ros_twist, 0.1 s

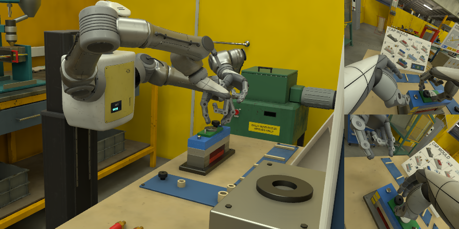R 553 -112 132, 0 0 -100, 92 38 0, 32, tips 15 27 134, 26 75 135, 7 75 135, -10 43 71. L 561 18 180, -1 -81 -58, -100 2 0, 30, tips 13 -18 134, 16 -83 135, 7 -47 80, -11 -43 71. Base. Camera 963 -1408 484, -39 89 -24, 91 41 3

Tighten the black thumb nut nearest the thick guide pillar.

right_twist: {linear: {x: 0.000, y: 0.000, z: 0.000}, angular: {x: 0.00, y: 0.00, z: 0.00}}
right_gripper: {position: 0.025}
right_thumb: {thumb_x: 0.000, thumb_y: 0.000, thumb_z: 0.000}
right_index: {index_x: 0.000, index_y: -0.009, index_z: 0.000}
right_middle: {middle_x: 0.000, middle_y: -0.012, middle_z: 0.000}
right_ring: {ring_x: 0.000, ring_y: 0.000, ring_z: 0.000}
left_twist: {linear: {x: 0.000, y: 0.000, z: 0.000}, angular: {x: 0.00, y: 0.00, z: 0.00}}
left_gripper: {position: 0.030}
left_thumb: {thumb_x: 0.000, thumb_y: 0.000, thumb_z: 0.000}
left_index: {index_x: 0.000, index_y: 0.000, index_z: 0.000}
left_middle: {middle_x: 0.000, middle_y: 0.000, middle_z: 0.000}
left_ring: {ring_x: 0.000, ring_y: 0.000, ring_z: 0.000}
cmd_vel: {linear: {x: 0.000, y: 0.000}, angular: {z: 0.00}}
